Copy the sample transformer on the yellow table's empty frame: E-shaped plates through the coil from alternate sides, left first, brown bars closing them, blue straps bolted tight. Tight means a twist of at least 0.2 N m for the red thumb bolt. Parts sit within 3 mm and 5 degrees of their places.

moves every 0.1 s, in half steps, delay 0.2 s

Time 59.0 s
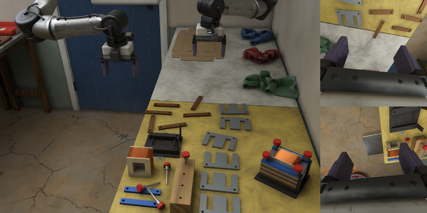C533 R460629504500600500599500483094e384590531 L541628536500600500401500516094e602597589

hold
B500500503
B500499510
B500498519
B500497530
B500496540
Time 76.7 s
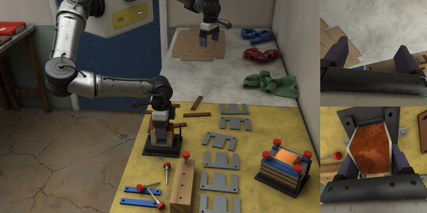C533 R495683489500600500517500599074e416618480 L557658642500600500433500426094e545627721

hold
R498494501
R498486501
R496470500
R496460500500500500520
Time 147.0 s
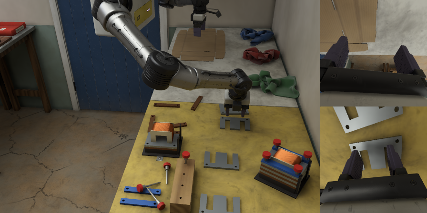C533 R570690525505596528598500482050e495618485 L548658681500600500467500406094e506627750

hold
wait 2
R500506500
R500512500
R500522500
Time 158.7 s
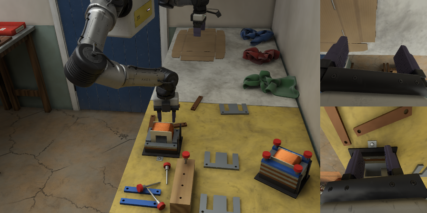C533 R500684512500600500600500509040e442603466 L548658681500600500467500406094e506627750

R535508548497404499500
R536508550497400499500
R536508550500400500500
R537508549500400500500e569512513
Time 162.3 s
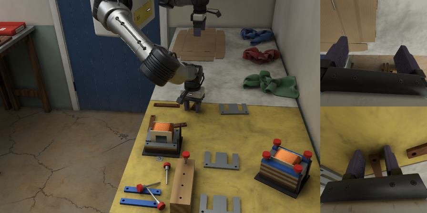C533 R528699549502600503409500541040e495613483 L548658681500600500467500406094e506627750

hold
hold
hold
hold
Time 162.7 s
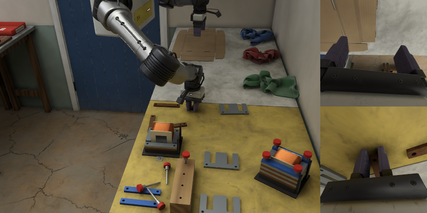C533 R528699549502600503409500541020e495613483 L548658681500600500467500406094e506627750

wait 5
R502500499
hold
hold
hold
R499494498e504490498
R498486496
R492472488
R483462477
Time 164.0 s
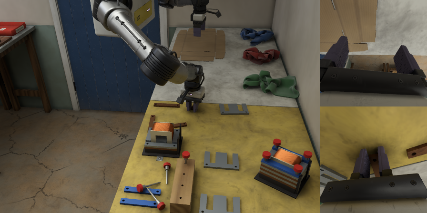C533 R528698549501600503409500541019e496611483 L548658681500600500467500406094e506627750

R471454460
R462448449
R454440437
R449432431
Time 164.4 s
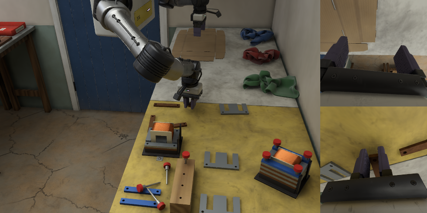C533 R522689542502600503409500541019e487605476 L548658681500600500467500406094e506627750

R446430425
R446430425
R446434425500504500500e377448470
R446438424500510500500
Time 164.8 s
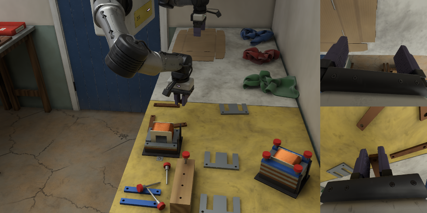C533 R512675527502600503409500541019e465594467 L548658681500600500467500406094e506627750

R442450421498526501500
R441462419499542503500
R439476418499562503500
R440486415499576503500
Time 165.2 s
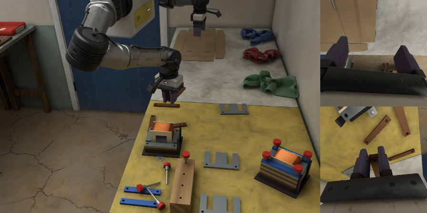C533 R500664511502600503417500556019e437588465 L548658681500600500467500406094e506627750

R436496413498586501500
R436500413498590501500
R439506418499588503500e409506537
R446512425499580503500
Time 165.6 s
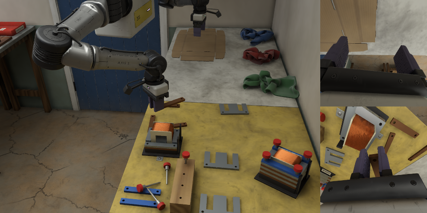C533 R487662493502600501462500593019e412588471 L548658681500600500467500406094e506627750

R459528439499564503500
R468544453500548500500
R481560473500528500500
R490570487500514500500
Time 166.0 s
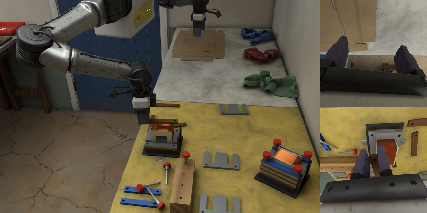C533 R477668480500600500510500600019e403588475 L548658681500600500467500406094e506627750

R497568497
R499556498
R500538500e531498486
R500522500e522494490
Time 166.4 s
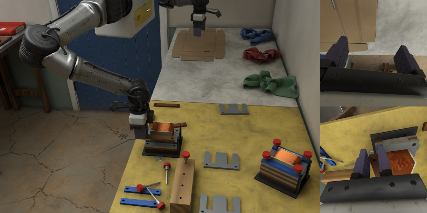C533 R476681478500600501516500599019e409589472 L548658681500600500467500406094e506627750

R500510500
hold
hold
hold
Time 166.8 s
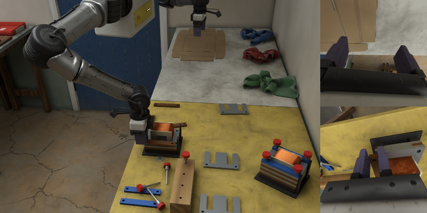C533 R476685478500600500516500599019e412588471 L548658681500600500467500406094e506627750

R502500504499502498500
R502504505
R504510509
R507512510
R509510511
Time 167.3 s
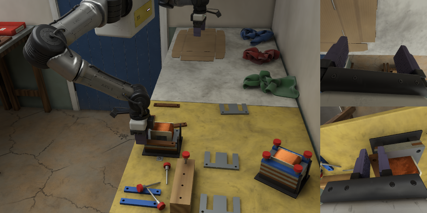C533 R476685479500600500517500599019e413588471 L548658681500600500467500406094e506627750

R509506509
R505502506
R503500503
hold
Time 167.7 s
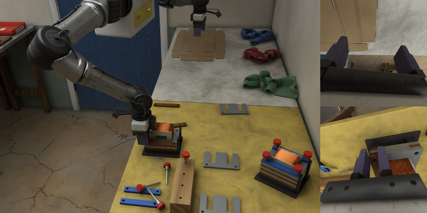C533 R478687481500600500517500599019e416589470 L548658681500600500467500406094e506627750

R503500501500500500510
R503500501500500500509
hold
hold
hold
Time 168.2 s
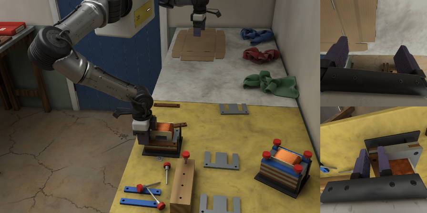C533 R478687481500600500517500599019e416589469 L548658681500600500467500406094e506627750

hold
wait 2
R496496500
R490492502
R482482504
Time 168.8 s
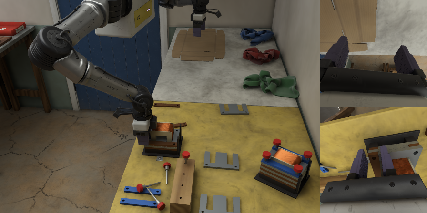C533 R478687481500600500517500599028e416589470 L548658681500600500467500406094e506627750

R477474504
R479462503
R486456502
R494452501
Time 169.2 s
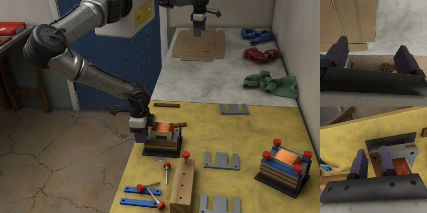C533 R474683482500600500517500599028e409587472 L548658681500600500467500406094e506627750

R498454501
R500464500
R500476500
R500488500
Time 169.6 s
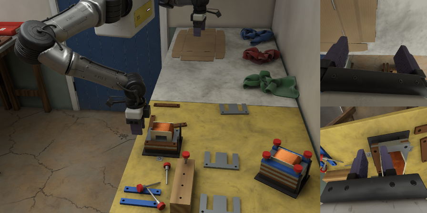C533 R473673482500600500517500599028e403585475 L548658681500600500467500406094e506627750

hold
hold
hold
B504500504
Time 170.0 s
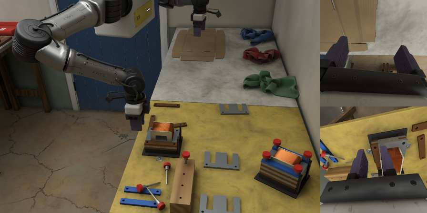C533 R473671482500600500517500599028e402585476 L548658681500600500467500406094e506627750

B516502515
B532506531
B546508545
B554507552
B553504550
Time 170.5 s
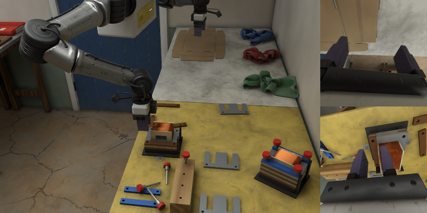C533 R488671482500600500511500599028e424585470 L552659685500600500473500404094e507627751

B544502542
B529501528
B512500512
hold
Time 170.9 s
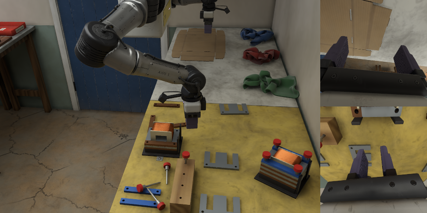C533 R528671483500600500497500600028e461585463 L564658692500600500486500401094e508627752

hold
hold
hold
hold
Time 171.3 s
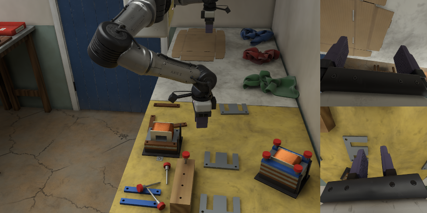C533 R529671483500600500497500600028e461585462 L563658693500600500487500401094e508627752

hold
hold
hold
R500502491500496500500
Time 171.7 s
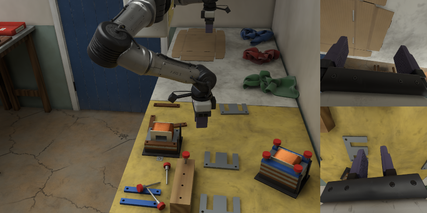C533 R529671483500600500496500600028e461585462 L563658693500600500487500401094e508627752

R502506479499490503522
R502510462498478505500
R507514442496468506500
R508520420497458508500
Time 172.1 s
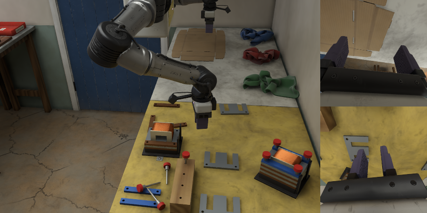C533 R529672480499600500492500600028e462585462 L563658693500600500487500401094e508627752

R507524405496450511500
R508526396494444511500
R511528394494442511500
R512528391492440510500
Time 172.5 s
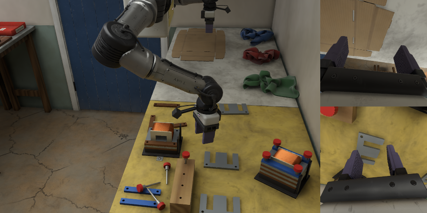C533 R531676463493600496461501592050e467585461 L563658693500600500487500401094e508627752

R510528392491440509500
R510528390490442507500
R511528389488442508500
R512526391488442508500
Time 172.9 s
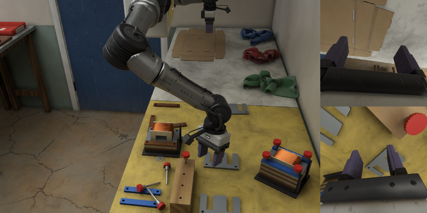C533 R533682441490599488426501568050e475587459 L563658693500600500487500401094e508627752

R512524396487444506500
R510520410489452505500
R509518428491462504500
R506512451495472502500
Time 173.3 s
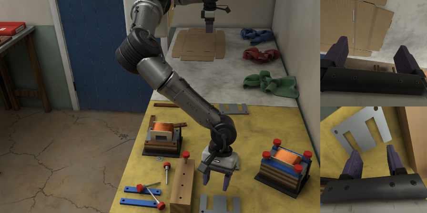C533 R535688419492597477406501534050e484591459 L563658693500600500487500401094e508627752

R504508470496482500500
R502504486
hold
hold
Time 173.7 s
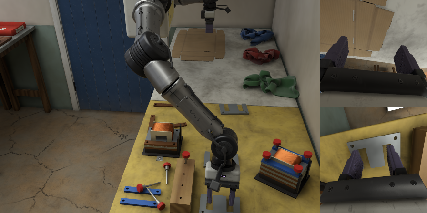C533 R536690410496596472401500517050e488593459 L563658693500600500487500401094e508627752

hold
R498504501
R498510501
R498520501
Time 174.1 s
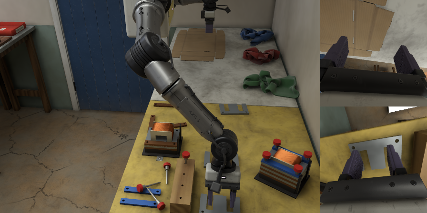C533 R536690410496596472401500517050e488593459 L563658693500600500487500401094e508627752

R499526498
R500528500
R500524500
R500518500
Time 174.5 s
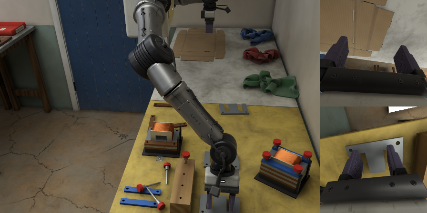C533 R536695410496596472401500517050e491595459 L563658693500600500487500401094e508627752

R500512500
R500506500
hold
hold
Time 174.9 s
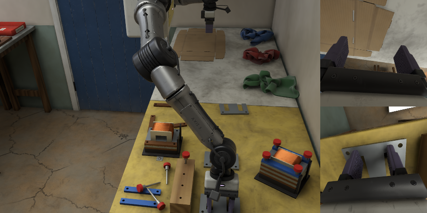C533 R536698410496596472401500517050e493596459 L563658693500600500487500401094e508627752

R500500500501500502460
R500500500501500502460
R500500500500500500460
hold
R500500500500500500460
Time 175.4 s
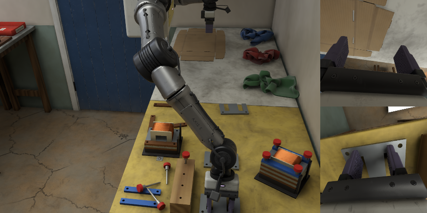C533 R536698410495596472401500517043e493596459 L563658693500600500487500401094e508627752

R500500500500500500490
R500500500500500500490
R500500500500500500490
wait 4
R500494500
R498484501
R495464504
R492446506
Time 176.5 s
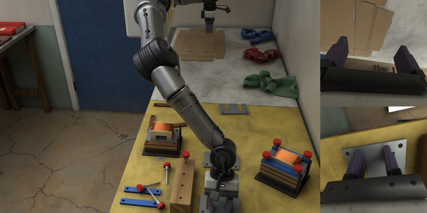C533 R536698410495596472401500517039e492596459 L563658693500600500487500401094e508627752

R486428513
R482420519
R481414522
R478414523
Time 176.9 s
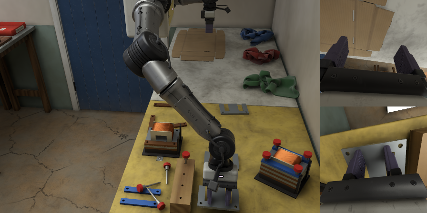C533 R534686412495596472401500517039e481589459 L563658693500600500487500401094e508627752

R472422530
R461436540e425478514
R449456556e420480521
R435476571
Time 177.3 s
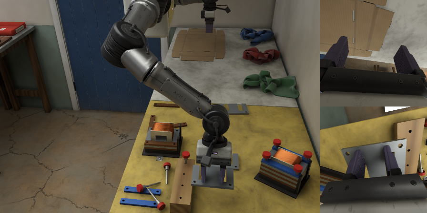C533 R529669418495596472401500517039e465583461 L563658693500600500487500401094e508627752

R424490580
R420496585
R419500587e427474537
R419502587e430476540
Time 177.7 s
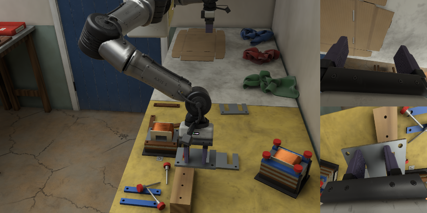C533 R515665432495596471401500517039e449577467 L563658693500600500487500401094e508627752

R425512582e442480537
R432524573e459486530
R444542560e475502518
R456556548e491512504
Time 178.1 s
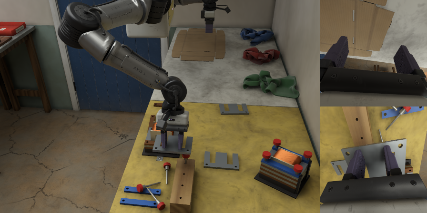C533 R499667449495596471401500517039e437573475 L563658693500600500487500401094e509628752

R468564536e506518493
R475560527e513522490
R482542519e508520494
R488524512
